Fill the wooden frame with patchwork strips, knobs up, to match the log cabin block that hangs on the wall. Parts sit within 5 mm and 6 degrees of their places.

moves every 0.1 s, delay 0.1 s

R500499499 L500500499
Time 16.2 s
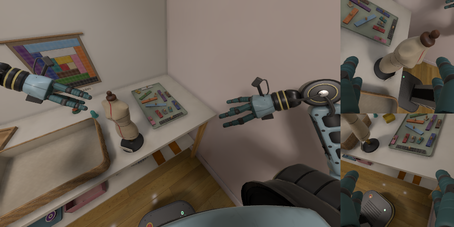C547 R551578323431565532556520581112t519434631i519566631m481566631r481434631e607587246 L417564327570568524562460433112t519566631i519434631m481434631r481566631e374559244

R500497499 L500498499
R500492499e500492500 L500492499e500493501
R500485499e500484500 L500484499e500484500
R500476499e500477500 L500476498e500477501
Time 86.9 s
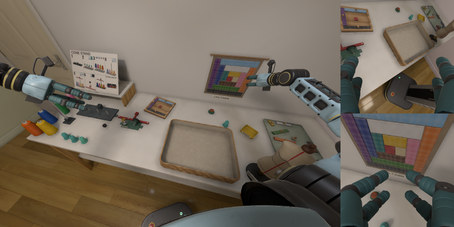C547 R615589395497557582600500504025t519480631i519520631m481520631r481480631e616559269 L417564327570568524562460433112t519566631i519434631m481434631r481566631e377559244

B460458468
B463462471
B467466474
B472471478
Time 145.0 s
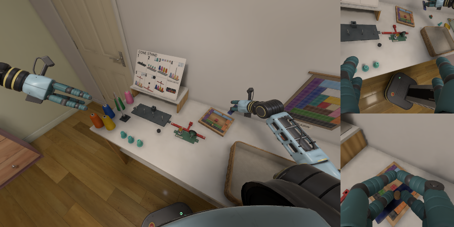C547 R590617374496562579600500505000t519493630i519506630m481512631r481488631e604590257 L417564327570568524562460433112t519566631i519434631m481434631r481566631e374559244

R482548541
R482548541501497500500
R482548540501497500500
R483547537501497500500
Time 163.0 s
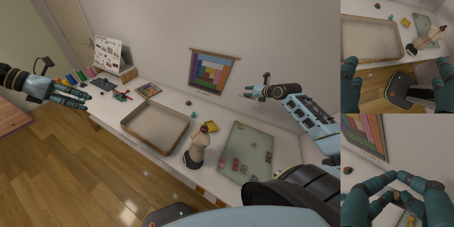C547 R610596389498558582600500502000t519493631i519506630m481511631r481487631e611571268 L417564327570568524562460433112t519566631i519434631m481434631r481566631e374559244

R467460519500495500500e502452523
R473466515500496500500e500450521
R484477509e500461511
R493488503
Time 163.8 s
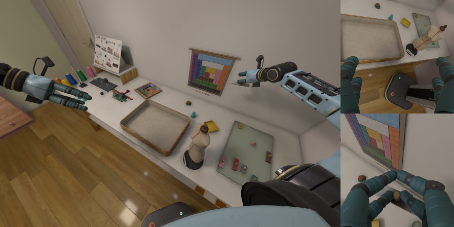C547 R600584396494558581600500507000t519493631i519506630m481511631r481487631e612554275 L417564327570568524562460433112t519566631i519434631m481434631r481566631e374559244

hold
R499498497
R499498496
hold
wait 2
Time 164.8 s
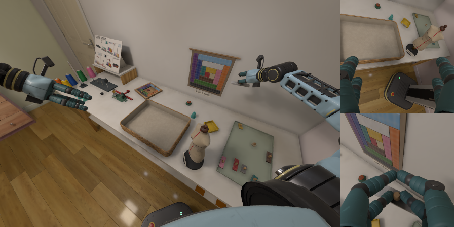C547 R599584396494558582600500507000t519493631i519506630m481511631r481487631e611555275 L417564327569568524562460433112t519566631i519434631m481434631r481566631e373560245

B519514501
R497499499 B524518502
B529521502
B534524502
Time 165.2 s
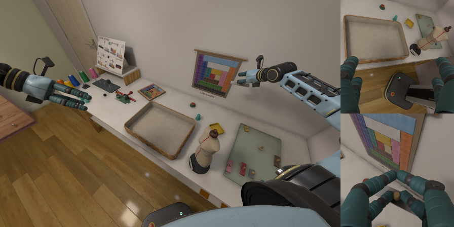C547 R599584396494558581600500507000t519493631i519506630m481511631r481487631e611555275 L417564327570568524562459433112t519566631i519434631m481434631r481566631e374560244

B538528503
B542531504
B546534504
B549536503
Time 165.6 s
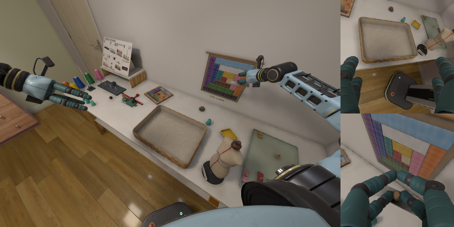C547 R599584396494558581600500507000t519493631i519506630m481511631r481487631e614555273 L417564327570568524562460433112t519566631i519434631m481434631r481566631e376560243

B551538503
B553539504
B555540505
B556541504
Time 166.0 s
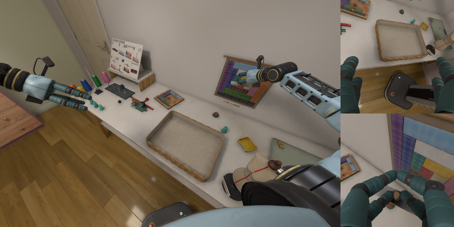C547 R600584396494558581600500507000t519493631i519506630m481511631r481487631e612555275 L417564327570568524562460433112t519566631i519434631m481434631r481566631e374559244

B557542504
B558542504
B557542505
B556541504
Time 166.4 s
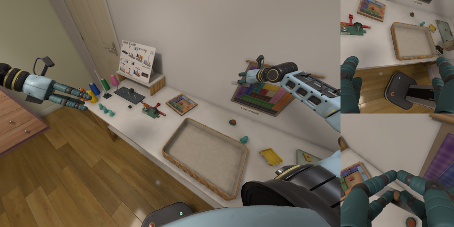C547 R600584396494558581600500507000t519493631i519506630m481511631r481487631e615555272 L417564327570568524562460433112t519566631i519434631m481434631r481566631e378559242

B554540504
B552539504
B549537504
B547534503
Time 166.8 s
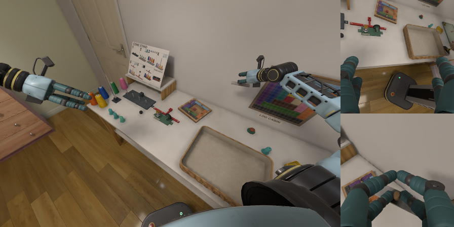C547 R600584396494558581600500507000t519493631i519506630m481511631r481487631e615556272 L417564326570568524562459433112t519566631i519434631m481434631r481566631e377559242

B543531503
B539529503
B535526503
B531523502
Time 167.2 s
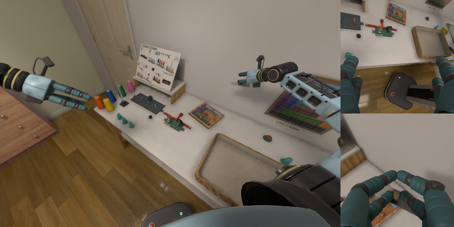C547 R600584395494558581600500507000t519493631i519506630m481511631r481487631e612556274 L417564326570568524562459433112t519566631i519434631m481434631r481566631e375559243

B526519502
B521515502
B515511501
B510507500
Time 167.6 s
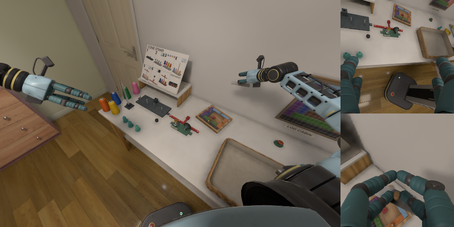C547 R600584395495558581600499507000t519493631i519506630m481511631r481487631e614556273 L417564326570568524562459433112t519566631i519434631m481434631r481566631e376559243

hold
hold
hold
hold
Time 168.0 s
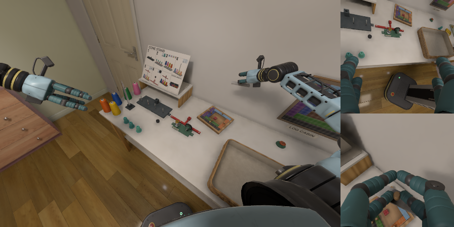C547 R600584396494558582600500507000t519493631i519506630m481511631r481487631e612556274 L417564326570568524562460433112t519566631i519434631m481434631r481566631e374559244

hold
hold
hold
hold
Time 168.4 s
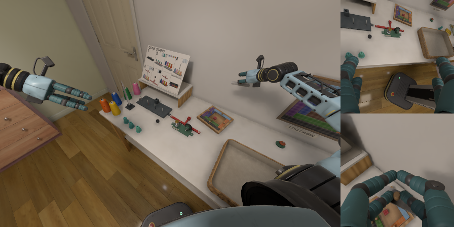C547 R600584396494558581600500507000t519493631i519506630m481511631r481487631e612555274 L417564327570568524562459433112t519566631i519434631m481434631r481566631e374559244

hold
hold
Re499506501
R500499498e497518502
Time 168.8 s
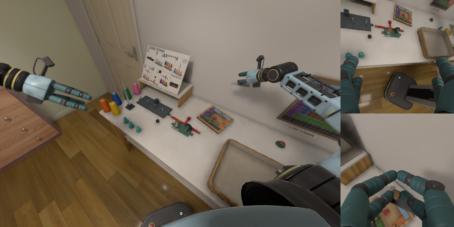C547 R600584396494558581600500507000t519493631i519506630m481511631r481487631e612556275 L417564327570568524562460433112t519566631i519434631m481434631r481566631e374559244

Re495528503
Re491536506
Re488539507
R498499498e484541509
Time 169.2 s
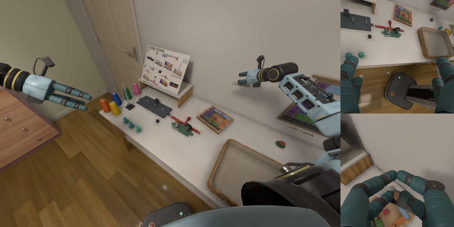C547 R600584396494558581600500507000t519493631i519506630m481511631r481487631e609567276 L417564327570568524562460433112t519566631i519434631m481434631r481566631e374559244

Re480541511
R498504498500501500500e479537510
R498515498500503500500e483530505
R498529498500506500500
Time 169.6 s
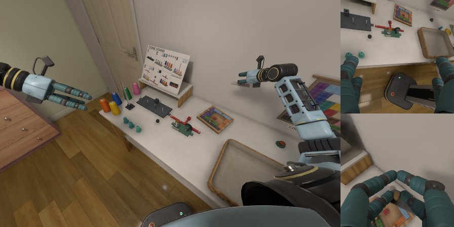C547 R600585396495558581600500506000t519493631i519506630m481511631r481487631e603580278 L417564327570568524562460433112t519566631i519434631m481434631r481566631e374559244

R497544499500509500500
R497554501500512500500
R496563503500515500500
R495567504500517500500
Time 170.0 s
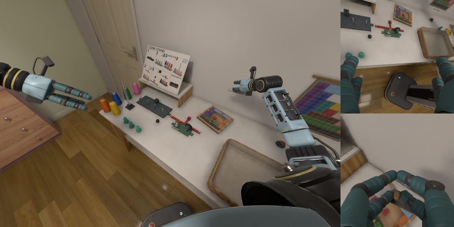C547 R599600396503558581600500496000t519493631i519506630m481511631r481487631e600586277 L417564327570568524562460433112t519566631i519434631m481434631r481566631e374559244

R494569505500518499500
R493569506500518499500
R493569506501518499500e461527510
R494568505501517500500
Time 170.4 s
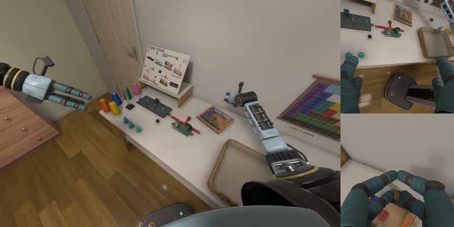C547 R598626399522558578596500473000t519493631i519506630m481511631r481487631e587599279 L417564327570568524562460433112t519566631i519434631m481434631r481566631e374559244

R495565503501515500500
R496560502500513500500
R496553500500509499500
R497544499
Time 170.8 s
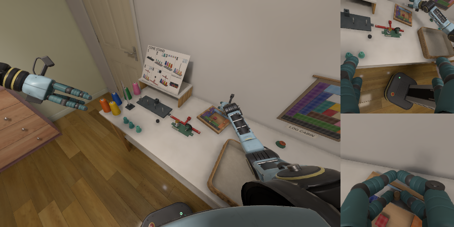C547 R597645400533558575591500459000t519493631i519506630m481511631r481487631e578604282 L417564327570568524562460433112t519566631i519434631m481434631r481566631e374559244

R499533498
R500522498500501500500
R500512498
R500505499
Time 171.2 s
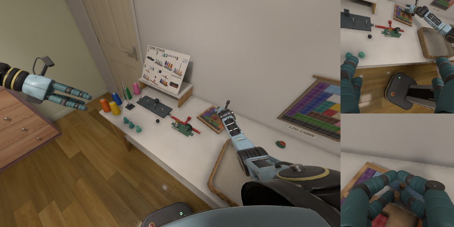C547 R597657400536557574590500457000t519493631i519506630m481511631r481487631e571605285 L417564327570568524562460433112t519566631i519434631m481434631r481566631e374559244

hold
hold
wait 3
R501499499
R502499500
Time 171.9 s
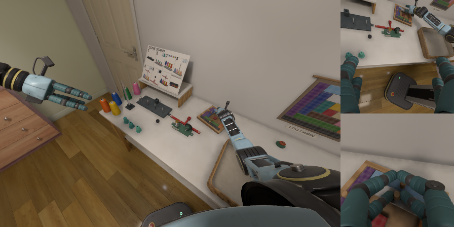C547 R597657400536558574590500456000t519493631i519506630m481511631r481487631e570605286 L417564327570568524562459433112t519566631i519434631m481434631r481566631e374559244

hold
hold
hold
R499500499
R498501499
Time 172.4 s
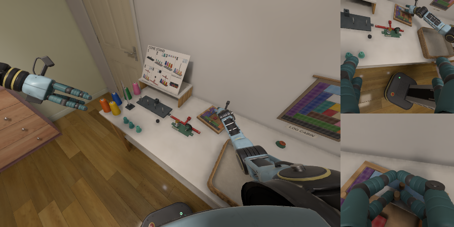C547 R597658400536558573590500456000t519493631i519506630m481511631r481487631e570604286 L417564327570568524562459433112t519566631i519434631m481434631r481566631e374559244

R498503499
R499504499
R500505499
R500505499
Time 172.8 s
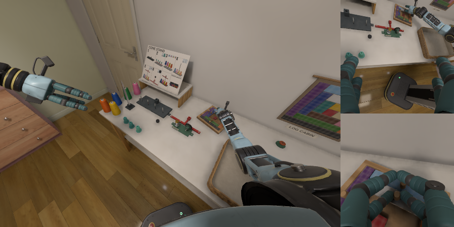C547 R597659400536557574590499456000t519493631i519506630m481511631r481487631e569604287 L417564327570568524562459433112t519566631i519434631m481434631r481566631e374559244

R501504499
R502504500
hold
R502502500
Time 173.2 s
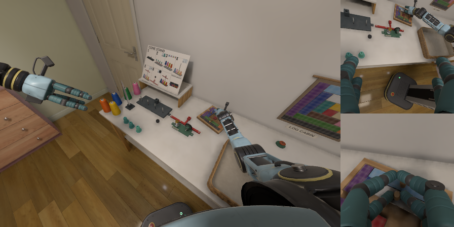C547 R597661401536557574590500456000t519493631i519506630m481511631r481487631e569603288 L417564327570568524562459433112t519566631i519434631m481434631r481566631e374559244

hold
hold
R500499499
hold
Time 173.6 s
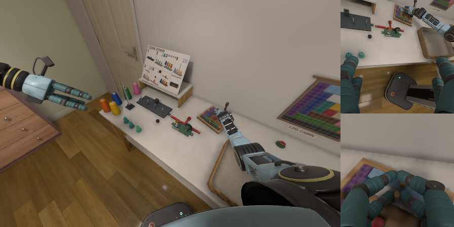C547 R598661401536558574590500456000t519493631i519506630m481511631r481487631e569603289 L417564327570568524562459433112t519566631i519434631m481434631r481566631e374559244

hold
Rt500500499i500499499m500496498r500504498
Rt500495500i500505500m500501499r500499499
Rt500489501i500511501m500507500r500494500
Rt500488501i500513501m500508500r500493500
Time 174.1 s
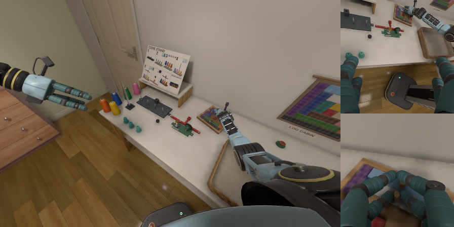C547 R598661401536558573590500456002t519490630i519508630m481512631r481486630e568603289 L417564327570568524562459433112t519566631i519434631m481434631r481566631e374559244

Rm500508501
Rm500504500
hold
hold
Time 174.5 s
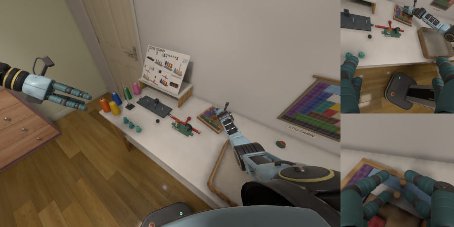C547 R598661401536558574590500456024t519480631i519520631m481520631r481480631e568603289 L417564327570568524562459433112t519566631i519434631m481434631r481566631e374559244

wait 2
R500494499
R500487498
R500477498500499500500e513500492
R500466498500496500500
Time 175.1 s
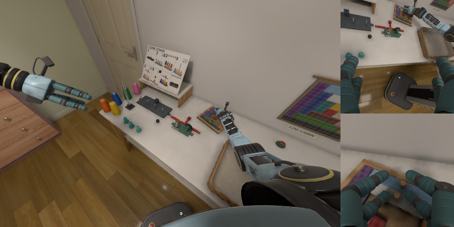C547 R598659401536558573590499456024t519480631i519520631m481520631r481480631e570604287 L417564327570568524562459433112t519566631i519434631m481434631r481566631e374559244

R499455498500492500500
R497446498500488501500
R495439497499484501500
R493435497499481501500
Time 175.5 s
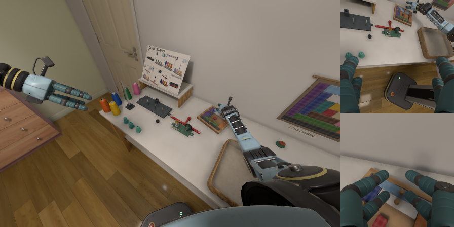C547 R597647401531558576593500463024t519480631i519520631m481520631r481480631e577603283 L417564327570568524562459433112t519566631i519434631m481434631r481566631e374559244

R492433497499479500500e541473492
R491433497500478500500e540468495
R491433496500477500500
R491433496499477501500
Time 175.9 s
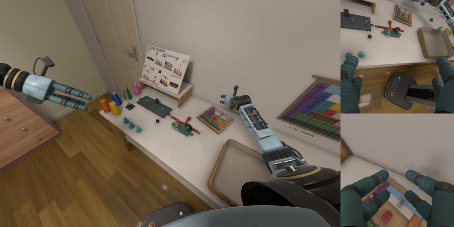C547 R594622400511559580599499488024t519480631i519520631m481520631r481480631e594593279 L417564327570568524562459433112t519566631i519434631m481434631r481566631e374560244

R491432497499476501500
R491432498499476501500
R492431498500476500500
R492431498500477500500
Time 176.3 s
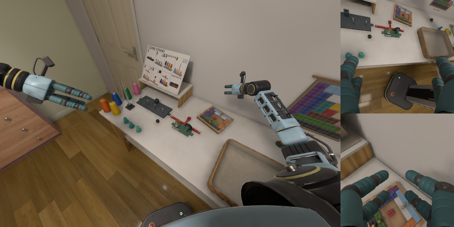C547 R590600400488560579599500515024t519480631i519520631m481520631r481480631e601582281 L417564327570568524562459433112t519566631i519434631m481434631r481566631e374559244

R493431499500478500500
R493431500500478501500
R494433500500479501500
R494436501500481501500
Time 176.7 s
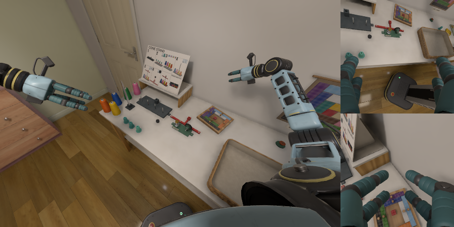C547 R587578400469560573592500539024t519480631i519520631m481520631r481480631e599572290 L417564327570568524562460433112t519566631i519434631m481434631r481566631e374559244

R495442502500484500500
R496448503500486500500
R497460502500490500500
R498475501
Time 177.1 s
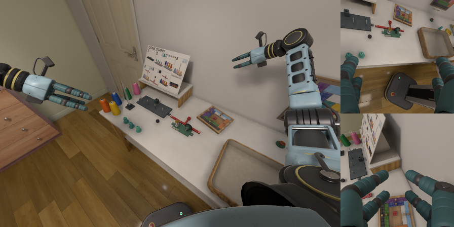C547 R586559401455561565583501556024t519480631i519520631m481520631r481480631e593560300 L417564327570568524562460433112t519566631i519434631m481434631r481566631e374559244

hold
hold
hold
hold
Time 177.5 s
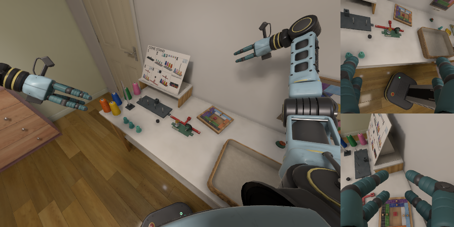C547 R586555401453561564581501559024t519480631i519520631m481520631r481480631e591558302 L417564327570568524562460433112t519566631i519434631m481434631r481566631e374559244

hold
hold
R499499498
R498499497
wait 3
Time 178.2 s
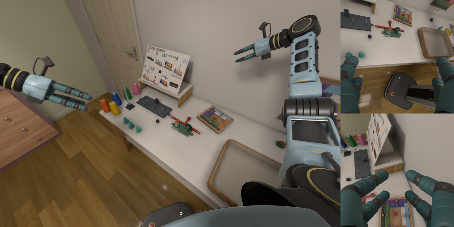C547 R585555401453561564581500559024t519480631i519520631m481520631r481480631e592559301 L417564327570568524562460433112t519566631i519434631m481434631r481566631e374559244

hold
B499499500
B495496499
R500499498 B489493498
B483489497
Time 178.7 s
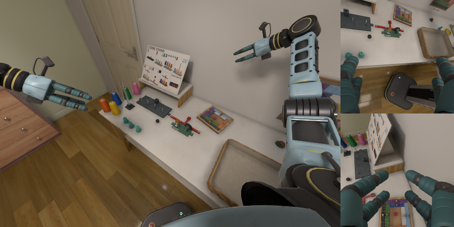C547 R585555401453561564581500559024t519480631i519520631m481520631r481480631e594558300 L417565326570568524562459433112t519566631i519434631m481434631r481566631e376559242

B478485496
B472481495
B467477495
B463474494
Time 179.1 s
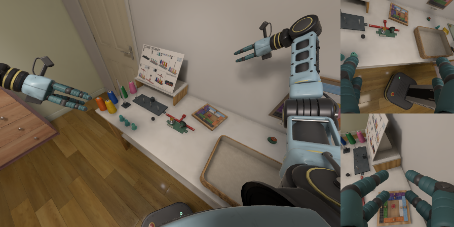C547 R586555401453561564581500559024t519480631i519520631m481520631r481480631e593559301 L417564326570568524562459433112t519566631i519434631m481434631r481566631e375559243

B459472493
B455469492
B451467491
B448465491
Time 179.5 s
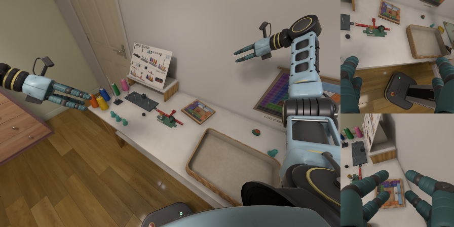C547 R585555401453561564581500559024t519480631i519520631m481520631r481480631e595558298 L417564326570568524562459433112t519566631i519434631m481434631r481566631e377559241

B446463490
B444461490
B442460490
B441460490
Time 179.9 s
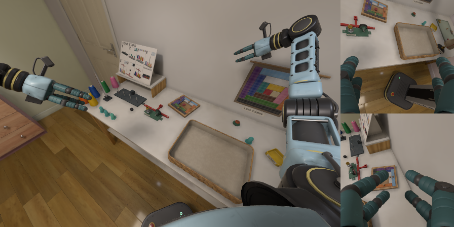C547 R585555401453561564581500559024t519480631i519520631m481520631r481480631e595558298 L417564326570568524562459433112t519566631i519434631m481434631r481566631e378559241

B441460490
B441460490
B442460490
B443461490
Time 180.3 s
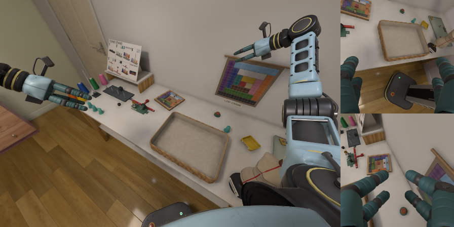C547 R585555401453561564581501559024t519480631i519520631m481520631r481480631e595558299 L417564327570568524562460433112t519566631i519434631m481434631r481566631e377559242

B445462490
B447464490
B450466491
B454468492
